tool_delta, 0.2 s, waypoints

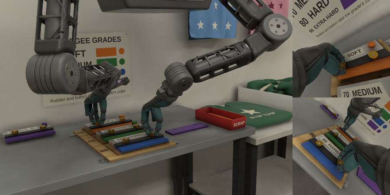R 11 335 1016, -1 100 0, -70 0 72, 17, tips 15 31 124, 24 62 125, 6 63 126, -10 43 56. L -199 334 1161, 0 100 0, 68 0 -73, 22, tips 15 -26 124, 24 -63 126, 6 -62 125, -10 -40 66. Base. Camera 1236, -1 21 98, 100 3 0

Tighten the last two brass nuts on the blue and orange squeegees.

R500500500500500501485t501510497i499495498m500494497r500500500 L500501501500499498482t501490499i499503499m500501499r500500495 B500500500
